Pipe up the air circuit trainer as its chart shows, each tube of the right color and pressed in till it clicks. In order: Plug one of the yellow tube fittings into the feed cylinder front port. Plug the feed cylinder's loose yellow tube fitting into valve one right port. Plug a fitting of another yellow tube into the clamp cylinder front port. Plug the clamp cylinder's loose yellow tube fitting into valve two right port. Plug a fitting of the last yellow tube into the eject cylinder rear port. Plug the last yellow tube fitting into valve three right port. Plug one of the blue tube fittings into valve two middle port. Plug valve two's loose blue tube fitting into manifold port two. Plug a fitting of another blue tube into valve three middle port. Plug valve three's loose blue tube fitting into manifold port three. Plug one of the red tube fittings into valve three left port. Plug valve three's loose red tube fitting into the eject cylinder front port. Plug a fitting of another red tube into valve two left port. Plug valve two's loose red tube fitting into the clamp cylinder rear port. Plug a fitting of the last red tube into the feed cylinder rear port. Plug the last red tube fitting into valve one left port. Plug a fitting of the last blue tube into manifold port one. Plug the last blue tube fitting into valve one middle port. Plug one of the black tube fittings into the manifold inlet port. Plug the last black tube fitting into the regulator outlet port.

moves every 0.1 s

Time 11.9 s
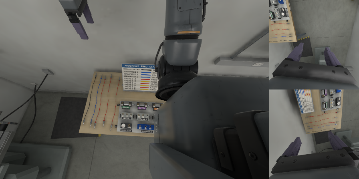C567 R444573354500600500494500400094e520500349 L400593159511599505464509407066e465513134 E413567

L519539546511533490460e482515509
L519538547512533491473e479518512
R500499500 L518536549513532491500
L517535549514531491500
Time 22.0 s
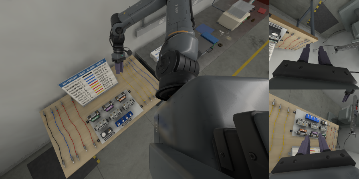C567 R471647342498577437457442430031e537549378 L454688168432573505476484404031e570621131 E413567

R529554491498506485500
R529553491499505485500
R530553491500505484500
R530553491501505483500
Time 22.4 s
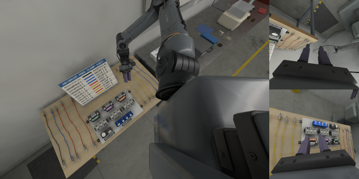C567 R484671337511574434439453436031e531563379 L454688168432573505476484404031e570621131 E413567

R529553491503504483500
R529553491504504483500
R529554491505503483500
R529554491505502483500
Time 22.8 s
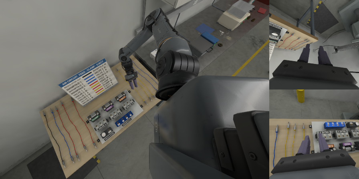C567 R497694333526572436425474439031e525584377 L454688168432573505476484404031e570621131 E413567

R527554491505502484500
R526553492506501485500
R522547494505500488500
R516538495504499491500
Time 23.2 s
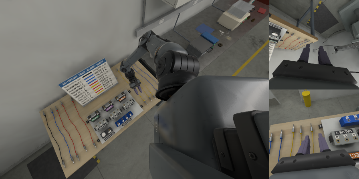C567 R509717330541569440421495439031e519605368 L454688168432573505476484404031e570621131 E413567

R511527496
R507518496
R504510498
R502505498
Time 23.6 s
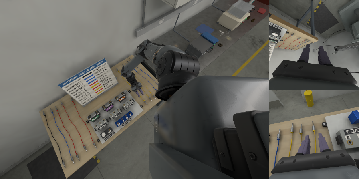C567 R512726328545568442421500439031e516613363 L454688168432573505476484404031e570621131 E413567

hold
R500501500
hold
hold
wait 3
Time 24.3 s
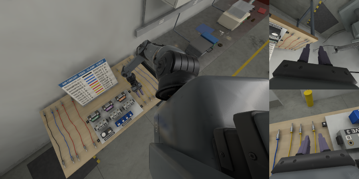C567 R512727328544568442421499439031e516613363 L454688168432573505476484404031e570621131 E413567

hold
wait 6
R512507485494499494500
R522514472489498490500
R520519472492498493500
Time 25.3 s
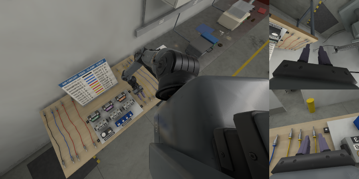C567 R518731320551558437422500437031e512621356 L454688168432573505476484404031e570621131 E413567

R513518484
R508514494
R504509497
R501504499
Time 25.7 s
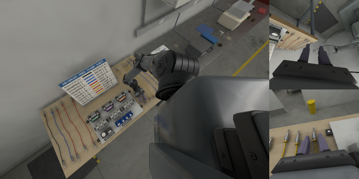C567 R521736317552557437422500437031e510627350 L454688168432573505476484404031e570621131 E413567

hold
hold
R500500500500500500469
hold
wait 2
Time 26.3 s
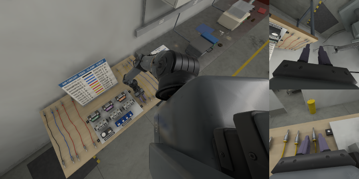C567 R521736317552557437422501437031e510627349 L454688168432573505476484404031e570621131 E413567

hold
hold
hold
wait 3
R500488500e506488516
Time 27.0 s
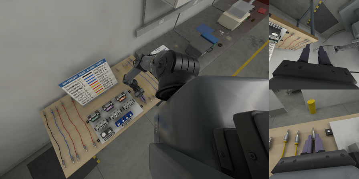C567 R521736317552557437422501437012e510627349 L454688168432573505476484404031e570621131 E413567

R498476501500499501500
R491470506500494507500
R481469507500488513500
R470464508501483520500
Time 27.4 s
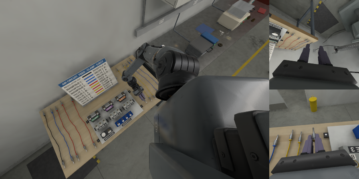C567 R517724319551563442429493430012e515614362 L454687168432573505476484404031e570621131 E413567

R462459509502482525500
R457457508503483528500
R455459504503486529500
R451462500505489531500
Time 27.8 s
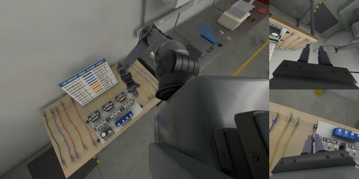C567 R499706322534584458456474414012e521593374 L454687168432573505476484404031e571621131 E413567

R447465497507492532500
R445470494509495533500
R443475492510498533500
R441482489513500532500
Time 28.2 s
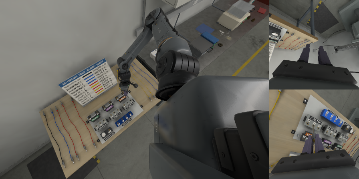C567 R474692321492596472479471407012e526580378 L454687168432573505476484404031e570621131 E413567

R440490487516501531500
R440502484518501529500
R443512483519501525500e485551484
R455520485517499517500e483550480
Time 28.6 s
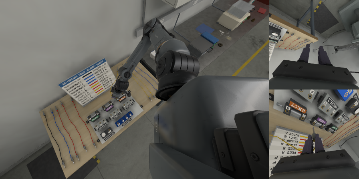C567 R448692315452588497486489402012e522593374 L454687168432573505476484404031e571621131 E413567

R467525489513497511500
R483534494507497505500
R496541497
R500535498
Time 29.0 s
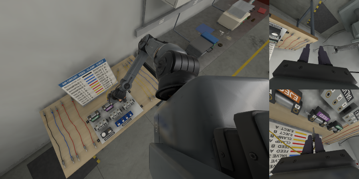C567 R439705312444582506490500401012e518609366 L454688168432573505476484404031e571621131 E413567

R501524499500500500500
R498513500 L500500500
R497507501
R497503501
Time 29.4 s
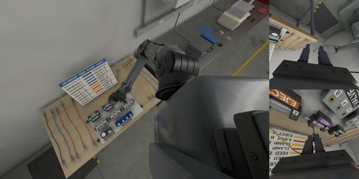C567 R439712312443582506490500401012e517613364 L454688168432573505476484404031e571621131 E413567

hold
hold
R500504500500500501500
R500507500
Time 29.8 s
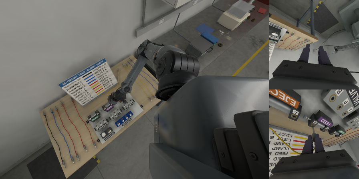C567 R438713312443582506490500401012e517613363 L454688168432573505476484404031e571621131 E413567

R501507500
R501506500
R500507500
R500507500
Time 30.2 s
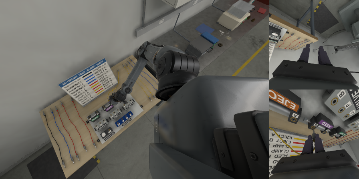C567 R438716312443582506490500401012e517615362 L454688168432573505476484404031e571621131 E413567

R500504500
hold
hold
hold
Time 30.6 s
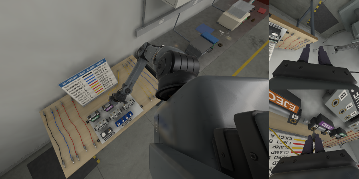C567 R438717312443582506490500401012e517616361 L454688168432573505476484404031e571621131 E413567

R500509500
R500519500
R500524499e495511490
R501526500
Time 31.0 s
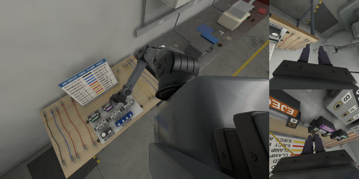C567 R438722312441581506490500401013e516618359 L454688168432573505476484404031e570621131 E413567

R501524500
R501517500
R501516500
hold
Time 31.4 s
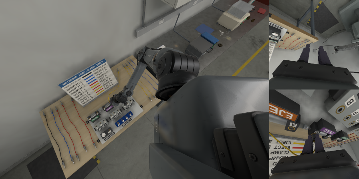C567 R438724312440580506489500401013e516620358 L454688168432573505476484404031e570621131 E413567

hold
R500508500500500498500
R500500500500500500500
R500499499
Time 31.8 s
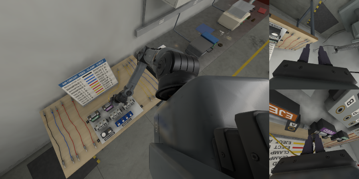C567 R438724312440580506489500401013e516620358 L454688168432573505476484404031e571621131 E413567

hold
hold
hold
R500499500500500500518
hold
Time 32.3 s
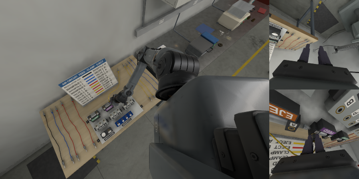C567 R438724312441580507489500401013e516620358 L454687168432573505476484404031e571621131 E413567

hold
R500499500
R502497500
R511480499
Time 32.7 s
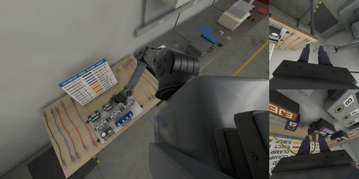C567 R438723312440580506489500401031e516619358 L454687168432573505476484404031e571621131 E413567

R519463501501499500500
R518463511506493499500
R511469521511486497500
R508472531516481495500
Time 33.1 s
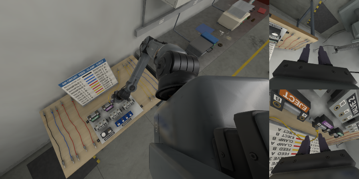C567 R445710314441581507497506400031e520607368 L454688168432573505476484404031e570621131 E413567

R509473538520478493500
R509477541522477492500
R507483542523477492500
R506490541523477491500
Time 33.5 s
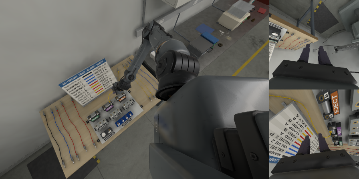C567 R449698333447584515535538414031e523591375 L454688168432573505476484404031e571621131 E413567

R507496542523478489500
R506501542523480488500
R506506542523480488500
R505510541523480487500
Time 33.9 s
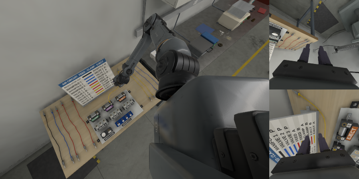C567 R452698352455585529567553448031e524586377 L454688168432573505476484404031e571621131 E413567

R506514540523481486500
R506517538523481485500e491509497
R507520538523482484500
R506522537523482484500
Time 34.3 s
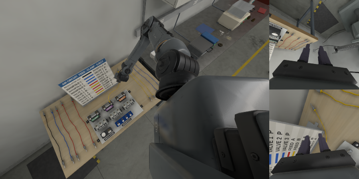C567 R454704367463582544586548484031e520589375 L454687168432573505476484404031e571621131 E413567

R508525535522482482500
R508526534521483481500
R507526532520484481500
R507524526518486483500
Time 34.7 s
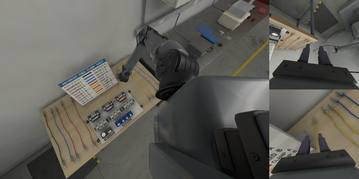C567 R458715383471574561596522520031e515599371 L454687168432573505476484404031e571621131 E413567

R506521520514489486500
R503518513507494491500
R499514508
R498510504
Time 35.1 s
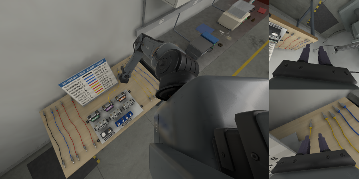C567 R459725391475568569594500535031e510606367 L454687168432573505476484404031e571621131 E413567

R498506502
hold
hold
hold
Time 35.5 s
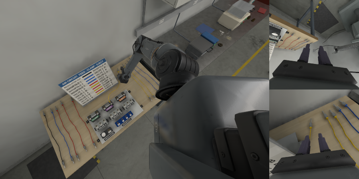C567 R459726392475568568594500535031e510607366 L454687168432573505476484404031e571621131 E413567

R492504514504496502500
R483508528508491504500
R479508533509489504500
R480508531508490503500
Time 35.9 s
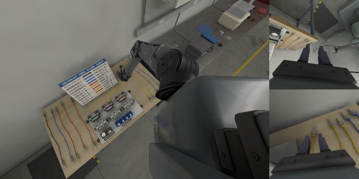C567 R452729403463559572589500546031e506612362 L454687168432573505476484404031e571621131 E413567

R484513524505493502500
R490517516
R496514508
R498509504
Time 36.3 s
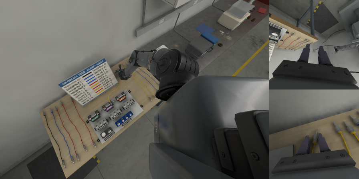C567 R448735409459557571587500549031e503621353 L454687168432573505476484404031e571621131 E413567

hold
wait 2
R500500500500500500469
R500500500
hold
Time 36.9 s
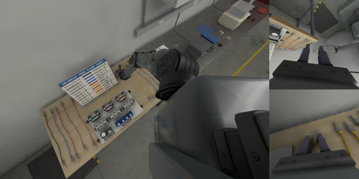C567 R448736410459557572587500549031e503622351 L454687168432573505476484404031e571621131 E413567

hold
hold
hold
hold
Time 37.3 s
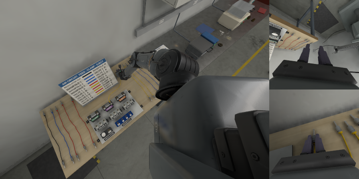C567 R448736410459557572587500549014e503622351 L454687168432573505476484404031e571621131 E413567

hold
R500488500
R501477498499501501500e502472525
R506473491497506505500
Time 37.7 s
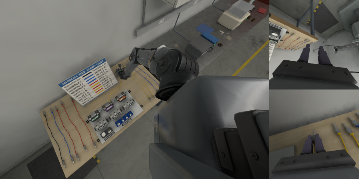C567 R448731409460557572587500549013e503616357 L454688168432573505476484404031e571621131 E413567

R512475478495512510500
R517473465493517514500
R519469458492520517500
R516467454491522519500
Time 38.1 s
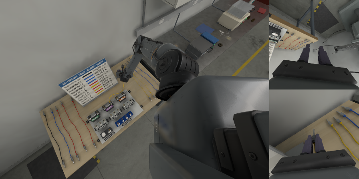C567 R455719396466557575594522527013e511606367 L454688168432573505476484404031e570621131 E413567

R514469452489522519500
R511470450488522520500
R508472449488522520500
R504474447488521520500
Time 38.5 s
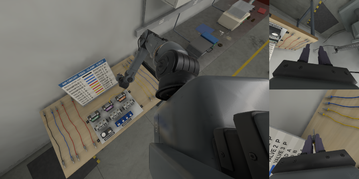C567 R460705374473561574586551490013e518602370 L454688168432573505476484404031e570621131 E413567

R501475446487521520500
R498478445486521520500
R495481444485521520500
R491483443485521520500
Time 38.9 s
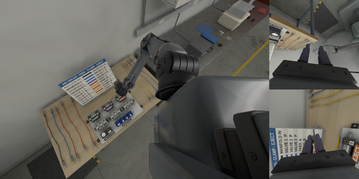C567 R459695350476568569559567454013e521607368 L454688168432573505476484404031e571621131 E413567

R489484442484521520500
R485487442484520519500
R483490443484519518500
R480493443484519518500
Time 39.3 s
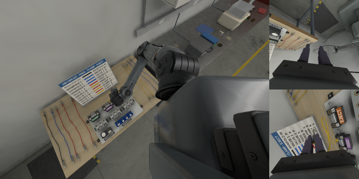C567 R453689325474577559520564426013e514616361 L454688168432573505476484404031e571621131 E413567

R478496443483520518500
R477499443483520517500
R476502444484519517500
R474505446484520517500
